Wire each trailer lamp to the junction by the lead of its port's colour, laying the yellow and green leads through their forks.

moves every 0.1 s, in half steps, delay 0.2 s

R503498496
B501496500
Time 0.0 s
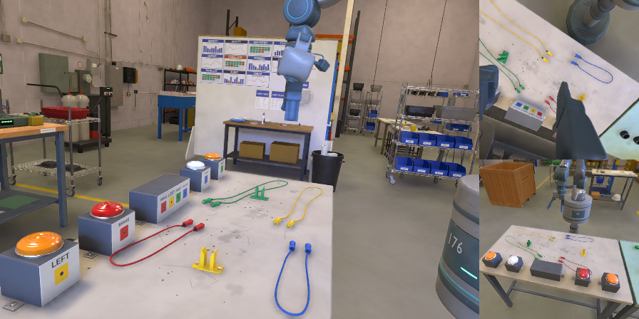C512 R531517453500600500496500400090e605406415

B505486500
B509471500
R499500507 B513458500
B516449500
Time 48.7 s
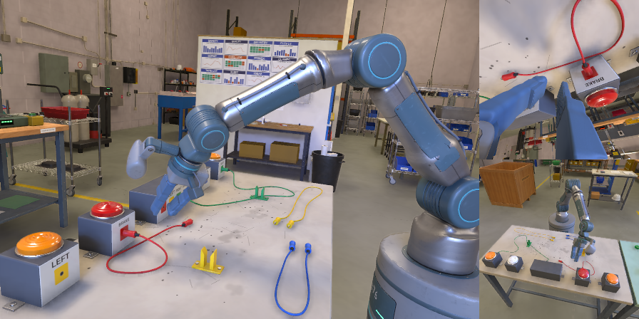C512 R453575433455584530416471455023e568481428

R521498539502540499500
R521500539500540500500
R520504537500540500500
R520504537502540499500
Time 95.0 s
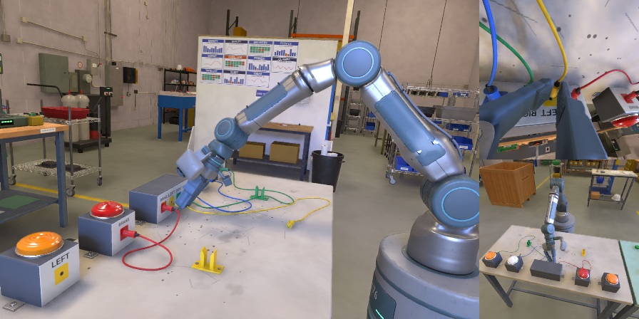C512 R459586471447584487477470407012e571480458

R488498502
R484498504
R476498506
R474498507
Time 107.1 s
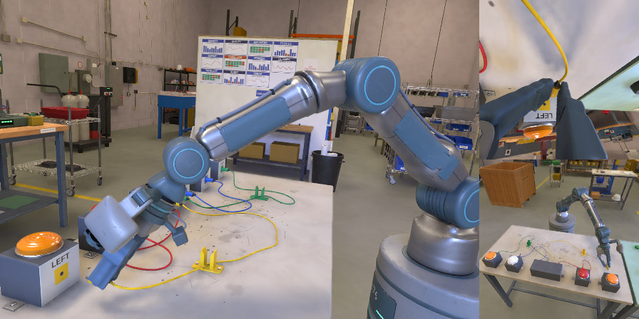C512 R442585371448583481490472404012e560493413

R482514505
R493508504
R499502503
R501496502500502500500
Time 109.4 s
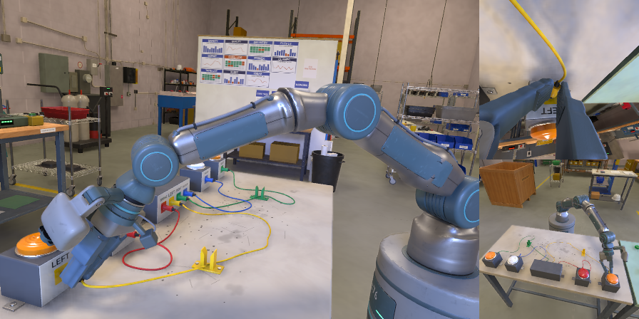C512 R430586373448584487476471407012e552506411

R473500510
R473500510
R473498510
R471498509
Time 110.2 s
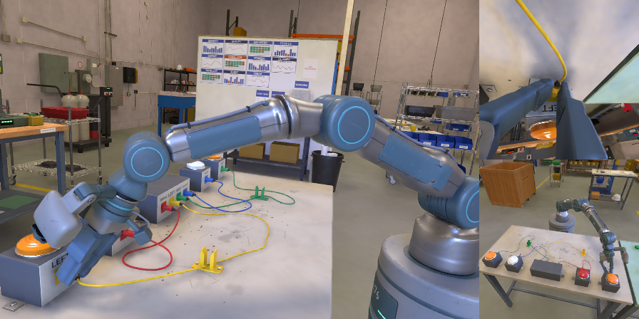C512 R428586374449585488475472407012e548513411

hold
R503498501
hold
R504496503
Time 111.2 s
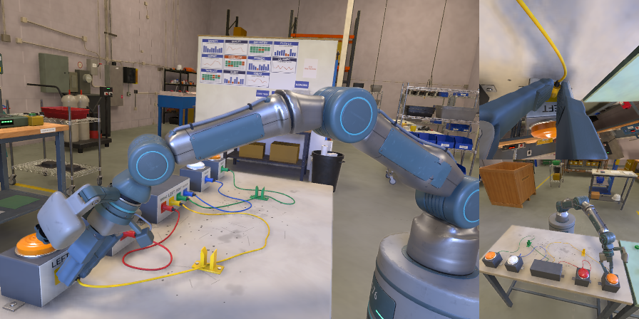C512 R428586374447584488476471407012e550508411

hold
R504496503500500500511
R503496501
R502498499
R502498499
hold
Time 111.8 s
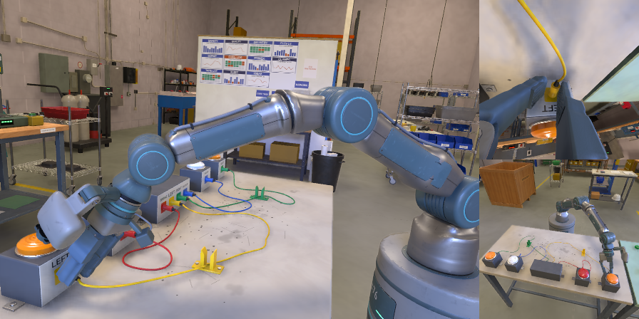C512 R428586374447584488476471407023e551508411

R503496501
hold
R504488500
R507476501499498498500
R515454499
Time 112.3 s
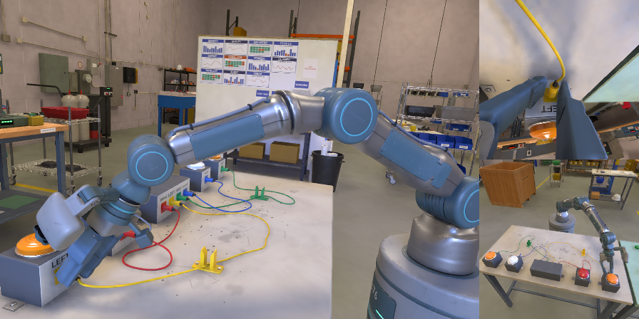C512 R428586373447584488476471407023e550508411

R519434497498498496500
R530414493
R536402490499498494500
R540404490499498494500
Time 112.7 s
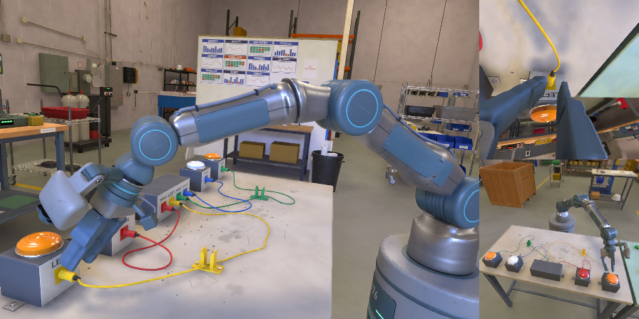C512 R431576373449585486477471407023e553504411

R538416491499498494500
R532438492
R522456495498500496500
R513478500
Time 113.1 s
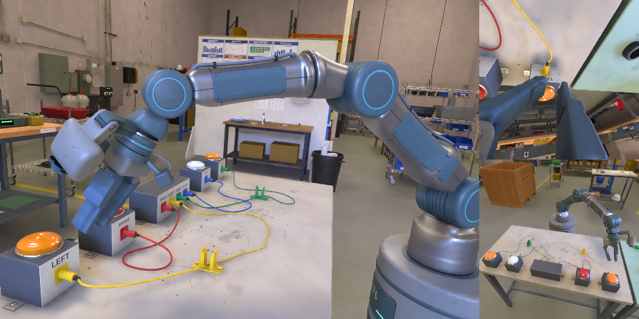C512 R439557370452587485477471407023e559495412

R505488502
hold
hold
hold
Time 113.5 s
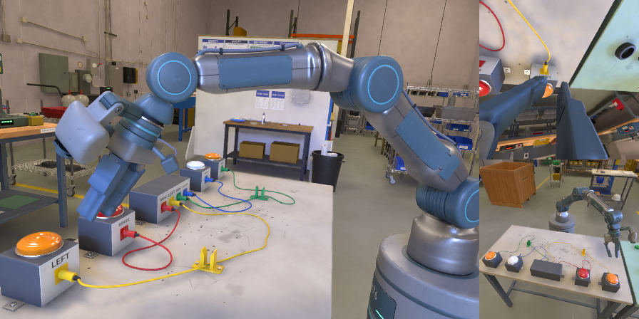C512 R441554370453587485476471407023e560493412

hold
hold
hold
R502498504
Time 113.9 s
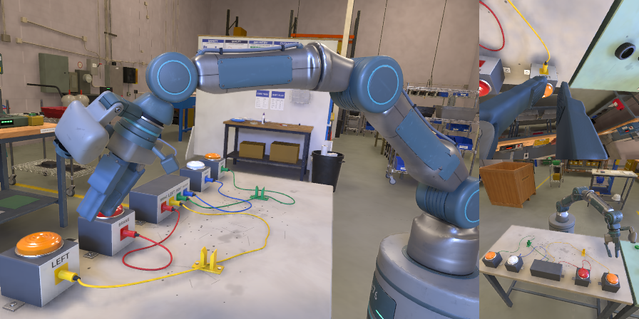C512 R440554370453587485476471407023e560493412

hold
hold
R504496503
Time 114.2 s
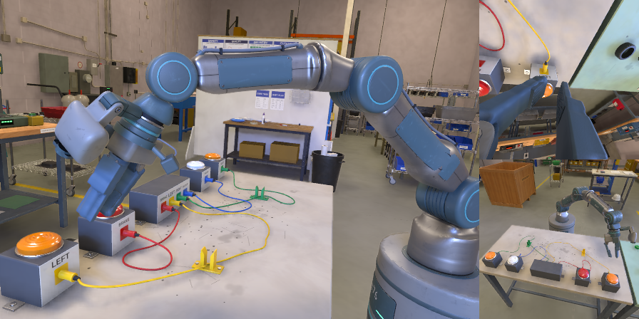C512 R440554370453587485476471407023e560493412

done
